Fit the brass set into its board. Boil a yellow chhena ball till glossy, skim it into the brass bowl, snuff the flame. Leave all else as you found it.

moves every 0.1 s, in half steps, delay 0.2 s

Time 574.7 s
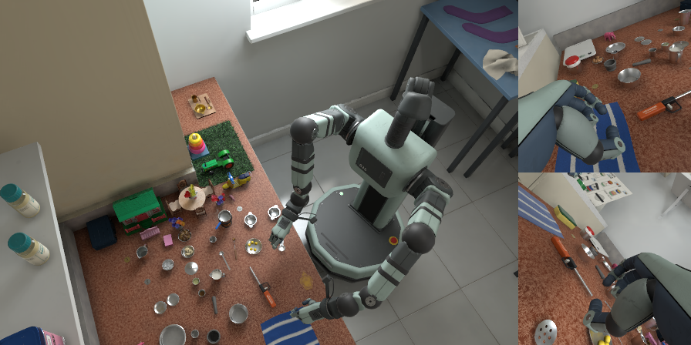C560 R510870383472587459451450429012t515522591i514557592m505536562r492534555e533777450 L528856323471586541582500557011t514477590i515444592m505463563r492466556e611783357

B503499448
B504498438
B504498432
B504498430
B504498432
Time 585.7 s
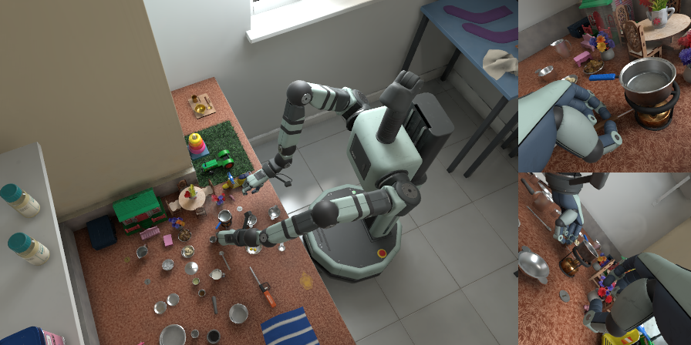C560 R483870438457587475425450456012t515522591i514557592m505536562r492534555e532777489 L460883399491588546598501518000t515471590i516455592m505464557r492465551e549803385

L503496500510500501500
L503496500513500501500
L503496500516500501500
L501498501518500501500
L501498499518498501500
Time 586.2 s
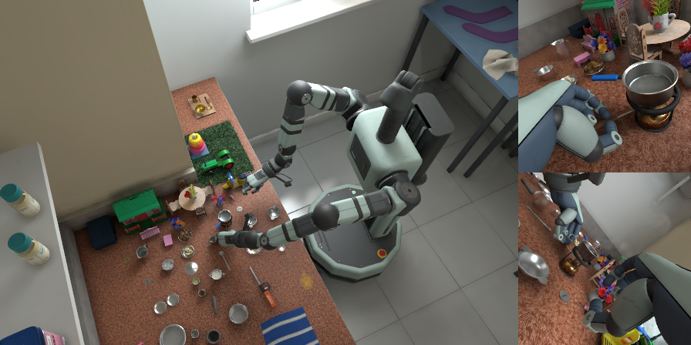C560 R483870438457587475425450456012t515522591i514557592m505536562r492534555e532777489 L460883399490585551598501518000t515471590i516455592m505464557r492465551e549805383

L503500494516498501500
L503500489511496503500
L503502489508494503500
L503504489504494501500
L504506490500494500500
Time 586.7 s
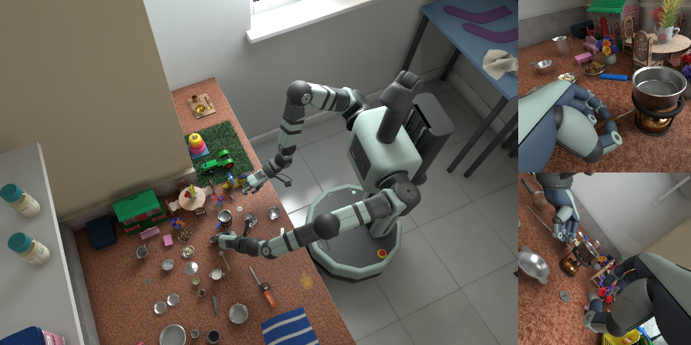C560 R483870438457587475425450456012t515522591i514557592m505536562r492534555e532777489 L460883398488577563598500519000t515471590i516455592m505464557r492465551e550810378

L504506490497494500500
L503502492493496499500
L503498489490498499500
L503496486493500499500
L504498484496502499500
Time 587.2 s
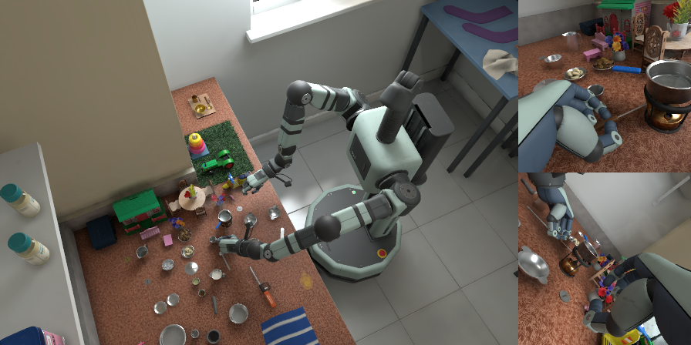C560 R483870438457587475425450456012t515522591i514557592m505536562r492534555e532777489 L460885395485577562597500525000t515471590i516455592m505464557r492465551e551810377

L504498479497504500500
L506496475499506501500
L506496477500508500500
L506496483500508500500
L506498491500506500500
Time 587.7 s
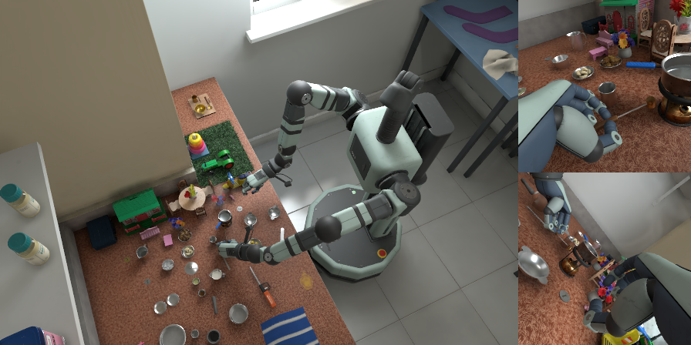C560 R483870438457587475425450456012t515522591i514557592m505536562r492534555e532777489 L461884389487580559598500522000t515471590i516455592m505464557r492465551e551811375

L503498497
hold
hold
L517500491493502499500
L532502481487504499500
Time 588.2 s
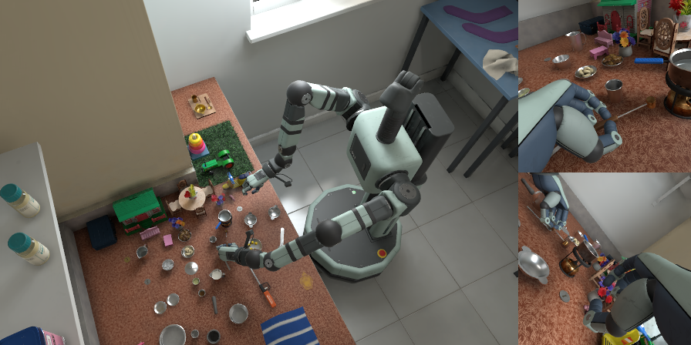C560 R483870438457587475425450456012t515522591i514557592m505536562r492534555e532777489 L461884387489580559598500518000t515471590i516455592m505464557r492465551e552814374

L537502477484504499500
L535506479484504499500
L524510487490504499500
L513516496
L504520499499502499500
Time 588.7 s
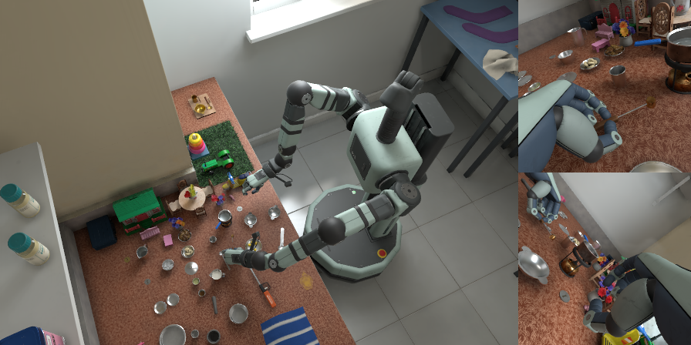C560 R483870438457587475425450456012t515522591i514557592m505536562r492534555e532777489 L468886382492586551599500515000t515471590i516455592m505464557r492465551e553806373

L501518501i500501499
L503510503t500499500
Lt500501500i500499500
hold
Lt500502500i500499500
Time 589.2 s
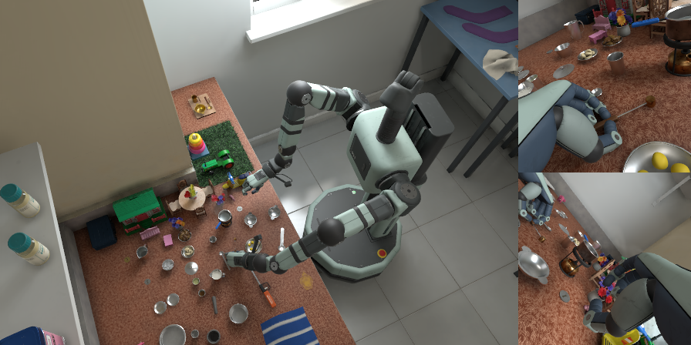C560 R483870438457587475425450456012t515522591i514557592m505536562r492534555e532777489 L469890381493587550599500514000t515471590i516454591m505464557r492465551e553809372

Lt500502500i500498500
Lt500504500i500496500
Lt499506501i499495501
Li499495501
Lt499505501i499495501
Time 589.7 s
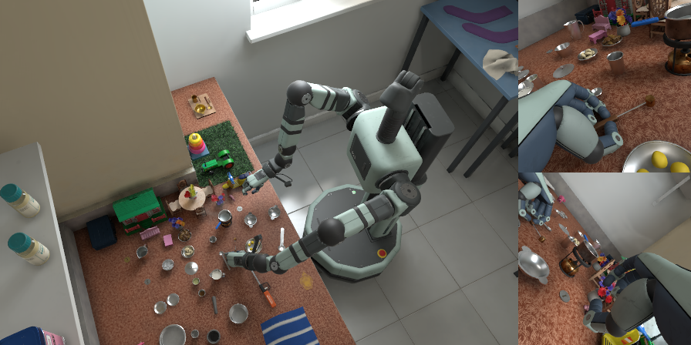C560 R483870438457587475425450456012t515522591i514557592m505536562r492534555e532777489 L470890381493587550599500514002t515473589i516453591m505464557r492465551e553809372

hold
Lt499501501i499496501m500500505r500501505
Lt499499501i499499501
Lt499499500i500502500m500500503r500501503
Lt499499499m500500499r500500499
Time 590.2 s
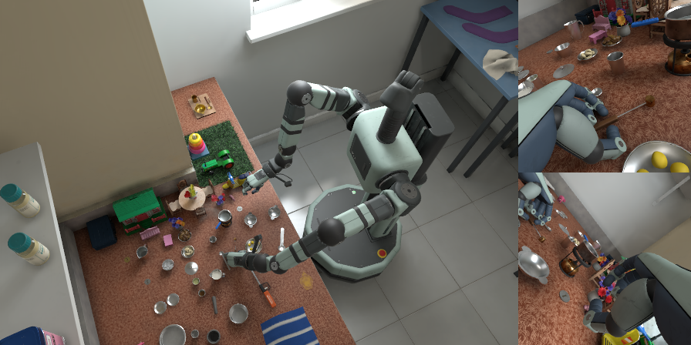C560 R483870438457587475425450456012t515522591i514557592m505536562r492534555e532777489 L470890381493587550599500514010t515478590i515448591m505464558r492466552e553809372

R501494501 L501498501t500497499i501503499m500500498r500500498
R503474506 L501478501t500494499i501505498m500500497r500500497
R504454510t500499500i500502500 L503454503t501494498i501505497m500500497
R507442518501502496500t499495500i499505500 L507438501t500500501i499497501m500500503r500500503
R506442528503504492500t499492501i499508500 L513436499t500503501i499493502
